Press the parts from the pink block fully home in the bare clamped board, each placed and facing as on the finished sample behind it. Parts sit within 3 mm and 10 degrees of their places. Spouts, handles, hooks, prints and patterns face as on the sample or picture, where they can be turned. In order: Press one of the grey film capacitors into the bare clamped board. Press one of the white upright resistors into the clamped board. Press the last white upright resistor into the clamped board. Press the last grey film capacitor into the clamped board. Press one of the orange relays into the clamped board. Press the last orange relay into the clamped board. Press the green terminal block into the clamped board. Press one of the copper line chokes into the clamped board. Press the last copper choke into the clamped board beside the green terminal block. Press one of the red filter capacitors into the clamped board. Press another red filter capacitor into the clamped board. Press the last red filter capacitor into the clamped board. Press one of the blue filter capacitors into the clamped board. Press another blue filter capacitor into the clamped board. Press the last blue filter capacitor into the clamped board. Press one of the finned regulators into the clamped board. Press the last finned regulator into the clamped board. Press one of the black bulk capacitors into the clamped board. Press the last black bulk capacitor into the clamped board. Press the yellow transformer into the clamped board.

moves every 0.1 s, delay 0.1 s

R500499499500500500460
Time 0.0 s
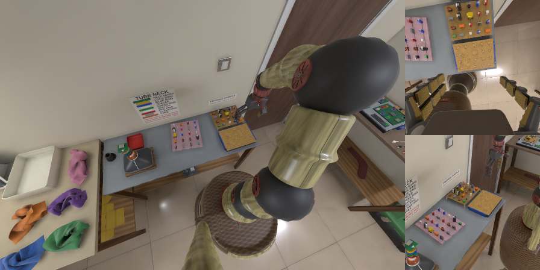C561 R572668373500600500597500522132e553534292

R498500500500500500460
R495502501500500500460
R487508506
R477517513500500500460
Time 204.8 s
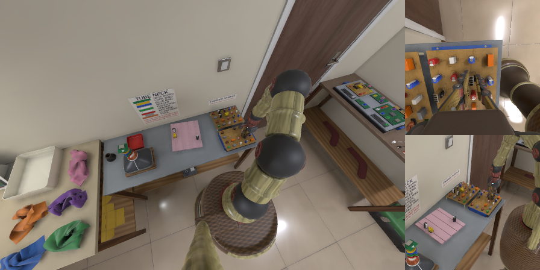C561 R587737379500600500532500405015e570574334

hold
hold
hold
hold
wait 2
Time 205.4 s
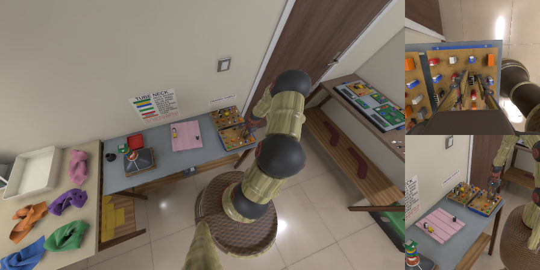C561 R587737379500600500532500405025e571574334

R499492499
R499484499500499500500
R496473499500496500500
R490468499500491500500
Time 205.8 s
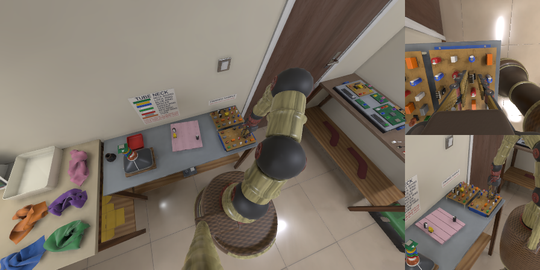C561 R587733379500600500533500406025e570572332

R478475499500486500500
R465488499500482500510
R454497498499481500500
R449498499500480500500
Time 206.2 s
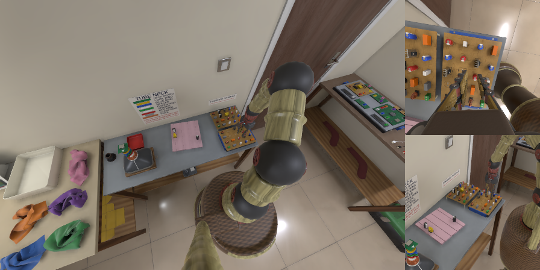C561 R576725380500600500553500415025e563565329

R448499498500480501500
R448498497500480501500
R448498498500480501500
R447498498500480501500
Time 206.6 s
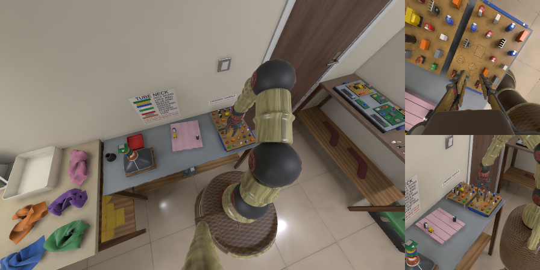C561 R554725379501600500576499435035e551563329

R447499498500481501500
R447499498500481501500
R448499499500480501500
R448499499500480501500
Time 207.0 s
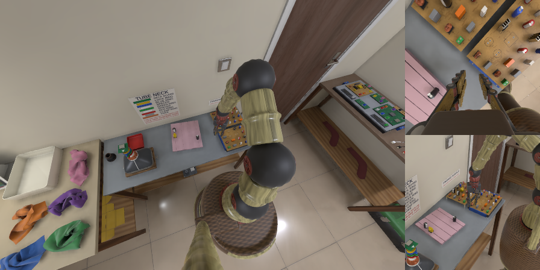C561 R531725379501600500591499459035e538563328

R448498498500480501500
R448498498500480501500
R449498499500480502500
R452500499500481502500
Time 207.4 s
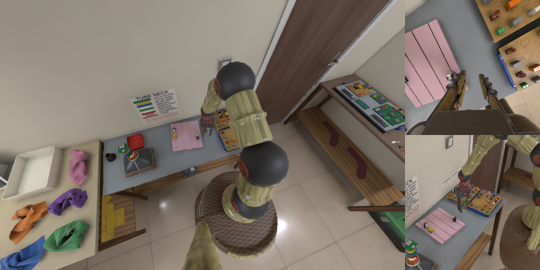C561 R509724378501600500599499488035e525564327

R461504499500481501500
R473509499500482501500
R486512500500488501500
R496511500500495501500
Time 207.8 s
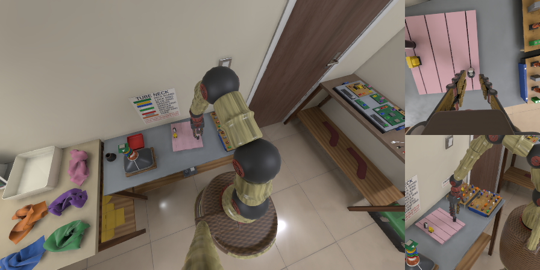C561 R494727378501600500599499515035e516568328

R501507499
hold
hold
hold
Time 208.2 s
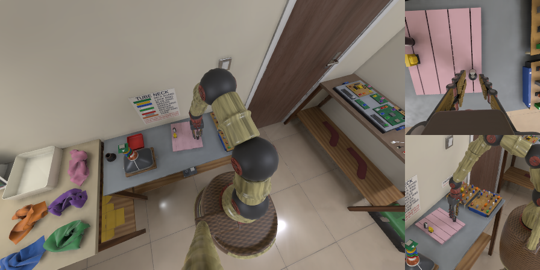C561 R494730378501600500598500518035e514570329

hold
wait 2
R502498500
hold
hold
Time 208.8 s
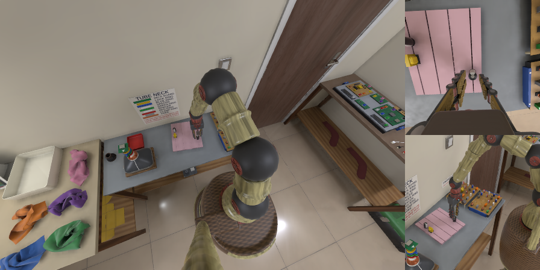C561 R494730378500600500598500517035e514570329

hold
R501503499
R501508499
R501513499
R501514500
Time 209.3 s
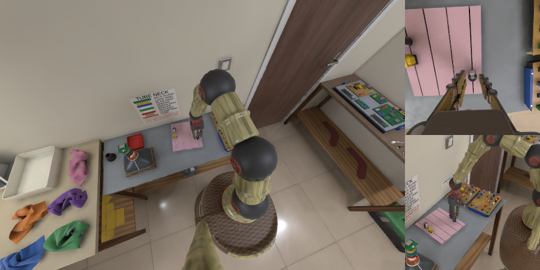C561 R494733379500600500598500517035e514572330

R501514499
R501511499500500501465
R501506500
R501502499
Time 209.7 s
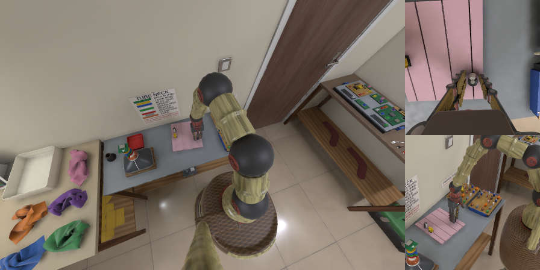C561 R494739378500600499599500517035e513576333

R501500499
hold
hold
hold
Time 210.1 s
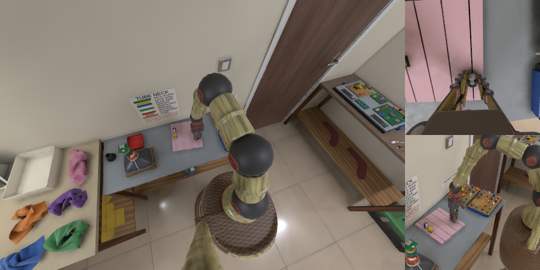C561 R494740378500600499598500517023e513577334

R501493499
R501485499
R501472500
R502462500500498500500
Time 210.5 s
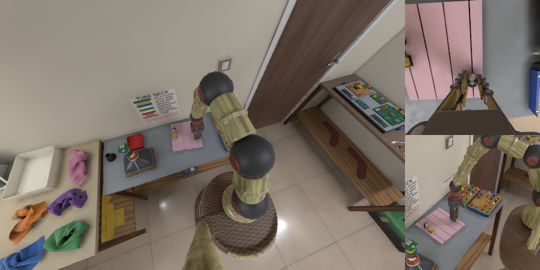C561 R494736378500600499598500517022e514575332

R508463500500494499500
R515472500500488499500
R526485501499480500500
R536494503500473500500
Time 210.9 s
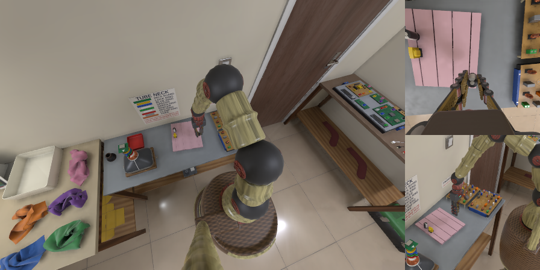C561 R498723379500600500595500531022e518565327

R543499502500470500500
R545498502500468500500
R546498502500468500500
R547499501501468499500
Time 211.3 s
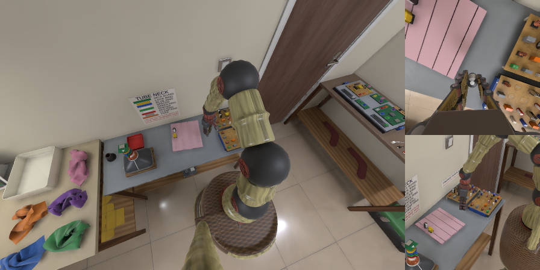C561 R516722380499600499572501569022e527563327

R546499502501468499500
R546498502500468499500
R546499503500468499500
R546499503501468499500
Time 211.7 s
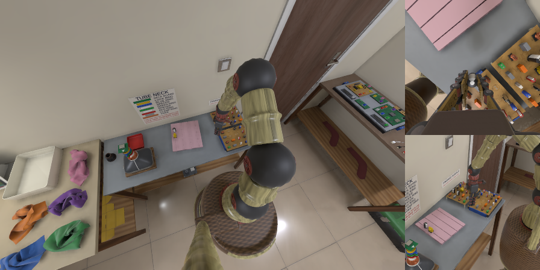C561 R535723381499600499533501595022e538563328

R545498502501468499500
R543498502501468499500
R536501502500472499500
R527505501500477499500
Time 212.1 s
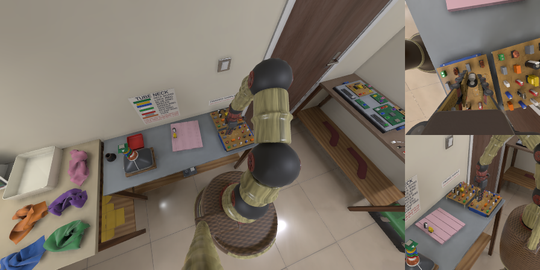C561 R554723382499600500486500599022e549563329

R516515501500486499500
R507523500500493500500
R501521499
R500513499
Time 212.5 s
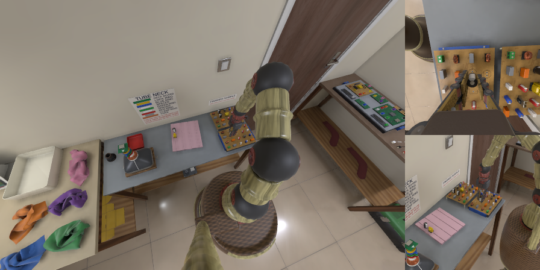C561 R560731382499600499468501595022e554568333

R499505498
hold
hold
hold
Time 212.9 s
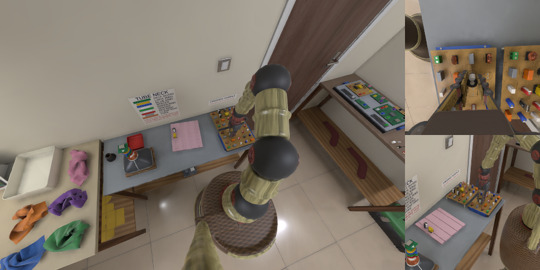C561 R560733382499600500468500595022e554570334

hold
hold
hold
R499498499
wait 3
R500501499
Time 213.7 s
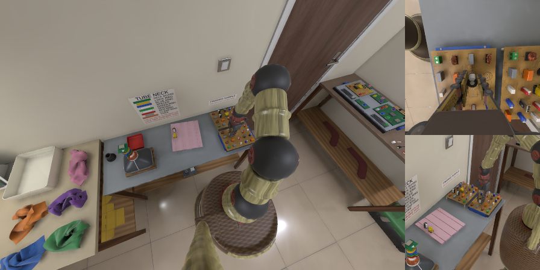C561 R559733382499600500468500595022e554570334

R500504499
R500505499
R500504499
R500504498
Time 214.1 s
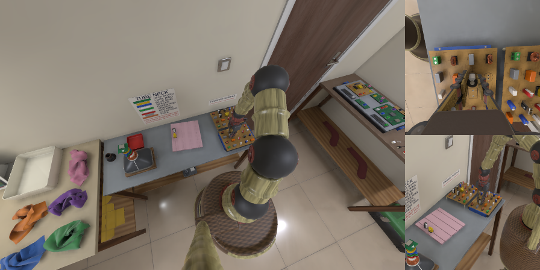C561 R559735382499600499468500595022e554572335

R499506498501500500500
R499509497
R499511497
R499512497
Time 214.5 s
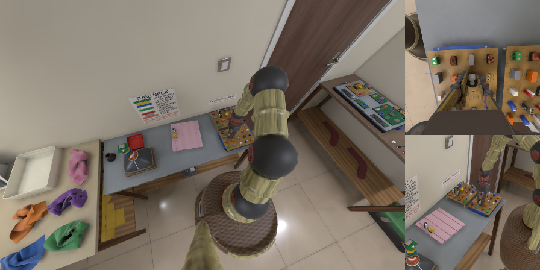C561 R559736383500600501468499595022e554573337

R499512496
R499511496
hold
hold
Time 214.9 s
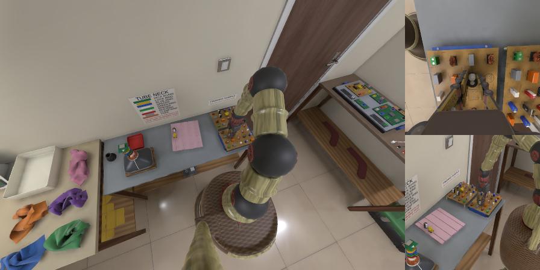C561 R559737383500600500468500595022e554574338

R499506497
R499502498
R499499498
R500497499
hold
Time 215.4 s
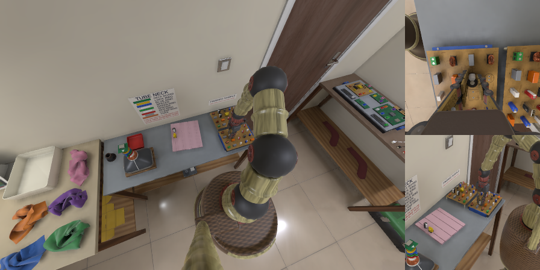C561 R559737382500600500468500595022e553573337

hold
R499498499500500500510
R499498499500500500508
hold
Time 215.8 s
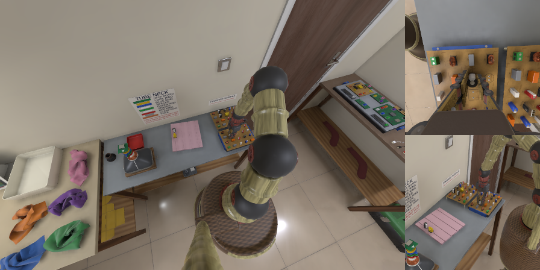C561 R559737382500600500468500595022e554573336

hold
hold
hold
hold
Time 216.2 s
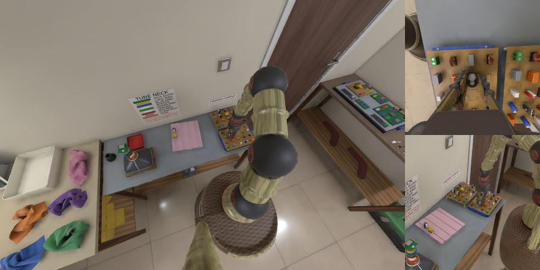C561 R559737382500600500468500595030e554573336

hold
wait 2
R500492499
R500484499
R497473500500504500500
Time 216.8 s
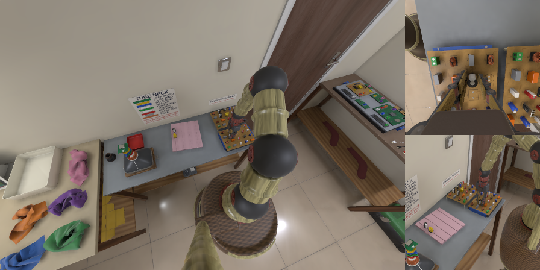C561 R559736382500600500468500595030e554573336

R491468500500509500500
R478476501500514500500
R466488503500517500505
R456496504499519500500
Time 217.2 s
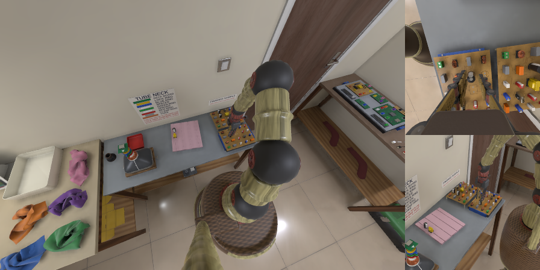C561 R555725383500600501480499598030e550565331

R450498505500520500500
R448499505500520501500
R448498505500520501500
R449498505500520501500
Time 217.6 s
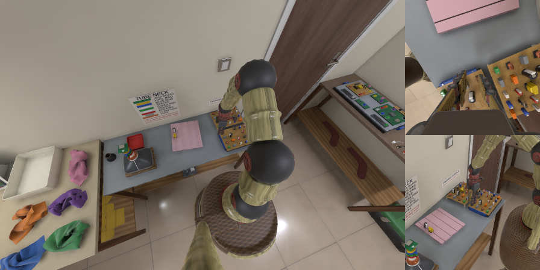C561 R535725385500600500509500600031e539565331

R449499504500520501500
R449499505500520501500
R449498506500520501500
R449499506500520501500
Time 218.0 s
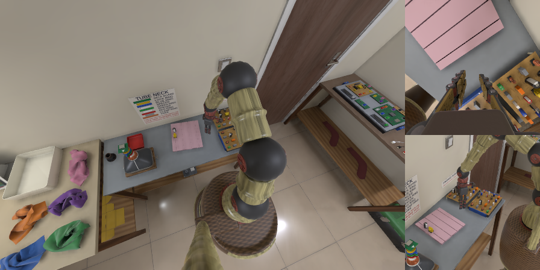C561 R513725388501600500538500592035e526567332

R449499505500519501500
R450499505500519501500
R450498506501520501500
R450498506501520501500
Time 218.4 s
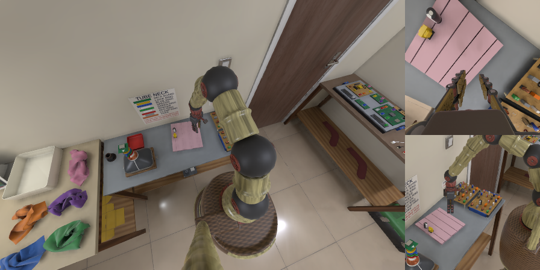C561 R491725390501600500563500577035e514571332

R450498505500520501500
R450498505500520501500
R450498505500520501500
R451498505500519501500
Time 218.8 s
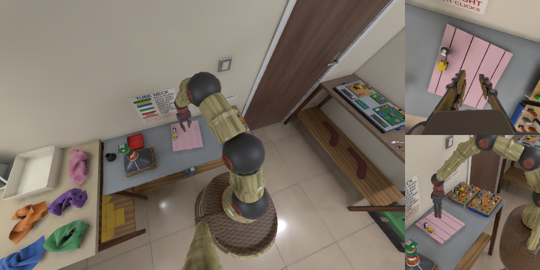C561 R469725393501600500584499555035e503576332

R454499505500519501500
R463503504500519501500
R474508502501518501500
R487512501501512501500
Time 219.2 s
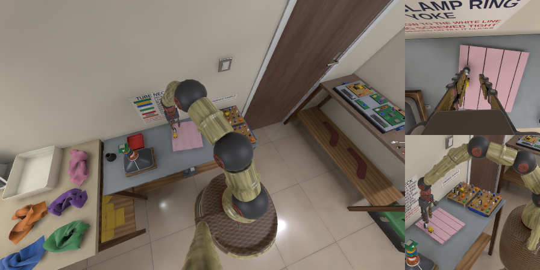C561 R449725396501600499596499529035e493583333

R496511500500505501500
R501506500500501501500
hold
hold
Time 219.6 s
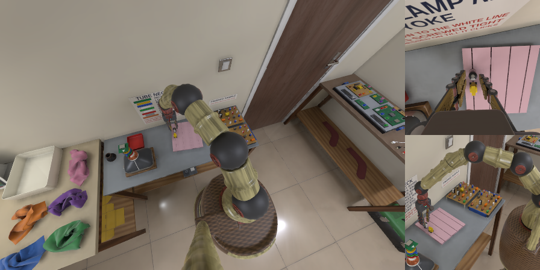C561 R446730396501600499598499518035e490588334

hold
hold
R501498499
R502498499
hold
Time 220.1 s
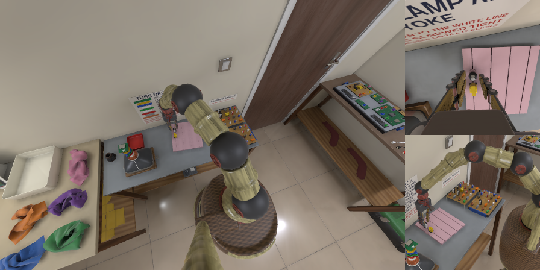C561 R446730396501600500598500518035e490588334

hold
hold
R501502499
R501507499
R502512499
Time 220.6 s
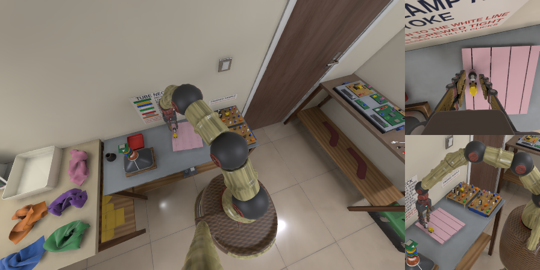C561 R446731396500600500598500518035e490588334

R501515500
R501514499
R501510499500500501465
R501505499
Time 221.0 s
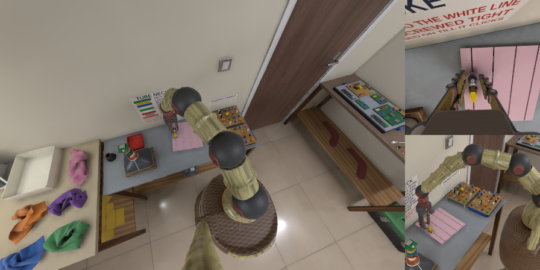C561 R446738396501600499598500518035e489593336

R502502499
R501500499
hold
hold
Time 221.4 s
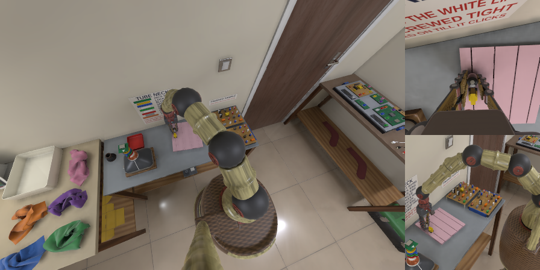C561 R446740396500600499598500518024e489594336

hold
R501492500
R501484500
R502470500500501500500
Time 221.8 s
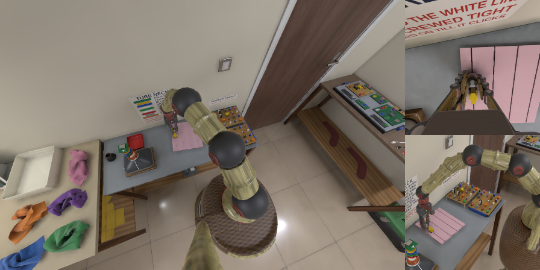C561 R446738396500600500598500518023e489594336

R504461498500503499500
R513463498500508500500
R525473499500513500500
R540486499499517500500
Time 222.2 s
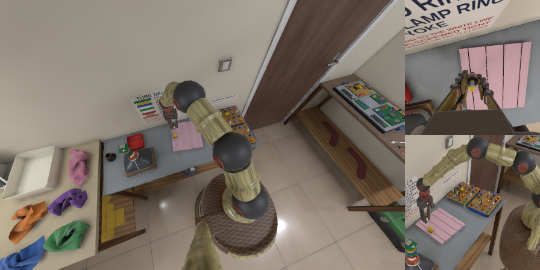C561 R450724396500600500600500510022e493583333

R550495499499518500500
R556500498500518499500
R557498499500518499500
R557498498500518499500
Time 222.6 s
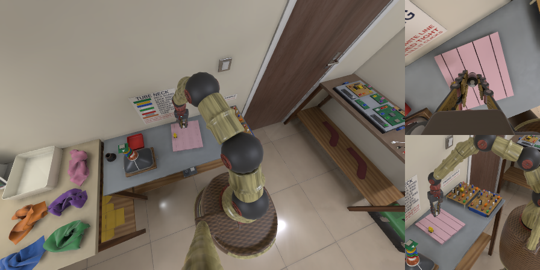C561 R470723395500600500599500483022e503576332

R556498498500519499500
R556499498500519499500
R557498498500518500500
R557498498500518500500
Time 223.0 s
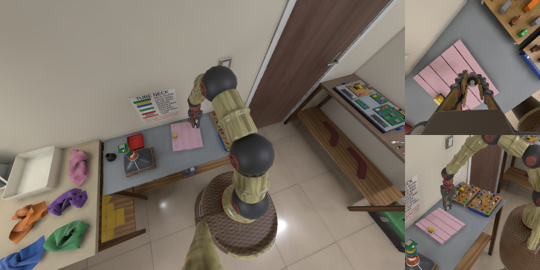C561 R494723395500600500590500456022e515571333

R557498498500518499500
R556498499500518499500
R557499498500518499500
R557498499500518499500
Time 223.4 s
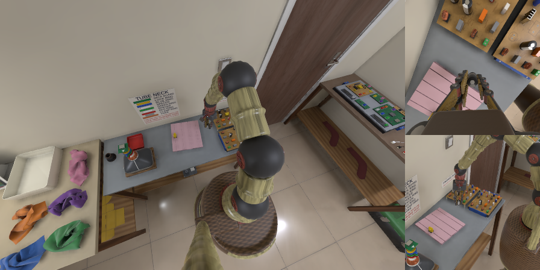C561 R518722394499600500575501434022e528568334

R556499498500518499500
R556498499500518499500
R556498499500518499500
R551500498500519499500
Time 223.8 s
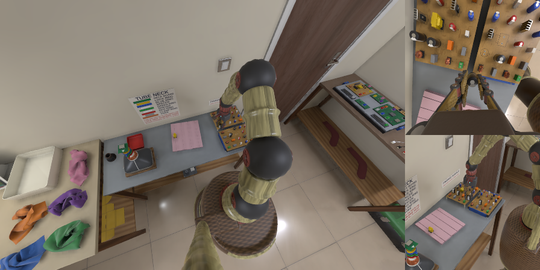C561 R542722394499600500554500416022e542567334

R542504498500518499500
R527514499500513499500
R513522500500508499500
R503522499
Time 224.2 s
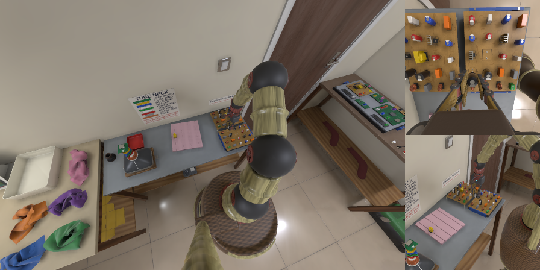C561 R557727394499600499533500406022e551569336

R500514499
R499505498
hold
hold
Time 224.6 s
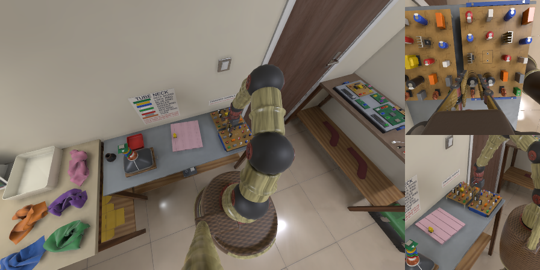C561 R558733393500600500532500405022e552574338

hold
R499499500
R498499500
hold
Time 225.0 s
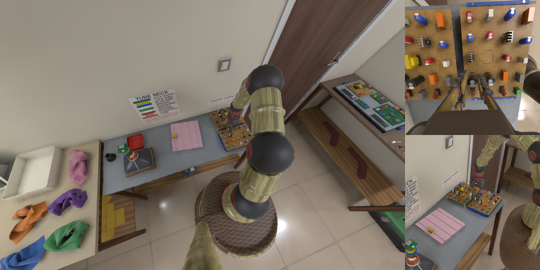C561 R557733393500600500532500405022e552574339

hold
hold
R500501500
R500503500
R500504499
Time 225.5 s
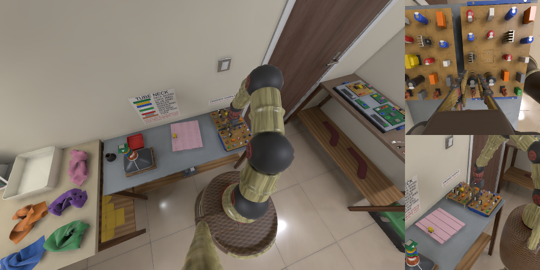C561 R557734394500600500532500405022e552574339

R500504498
R500505498
R500506498
R500508497
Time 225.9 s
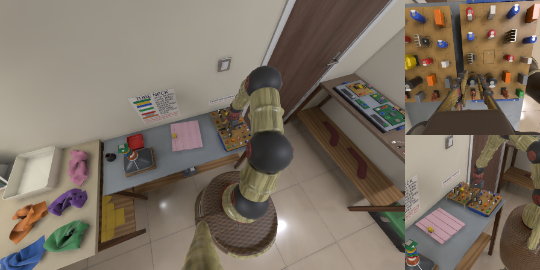C561 R557736394500600500532500405022e552576340

R500511497
R500514496
R500513496
R500511496
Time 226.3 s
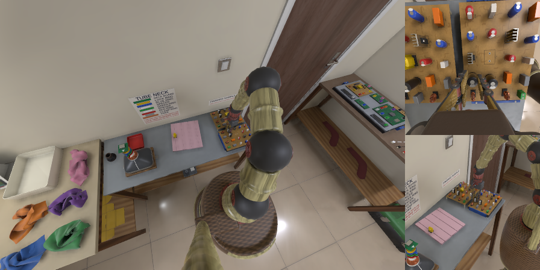C561 R557737394500600500532500405022e552577342

hold
hold
R500506497
R500502498
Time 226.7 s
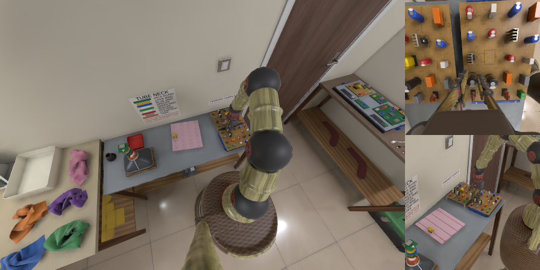C561 R557737395500600500532500405022e552577342

R500499499
R500497499
hold
hold
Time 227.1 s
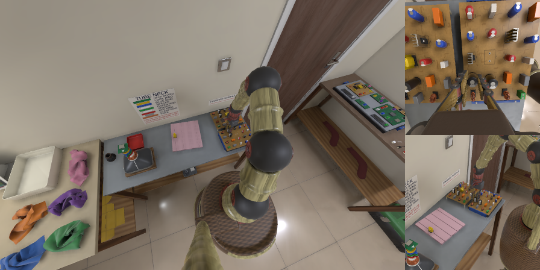C561 R557737393500600500532500405022e552577340

R499498500500501500510
R499498500500501500508
hold
hold
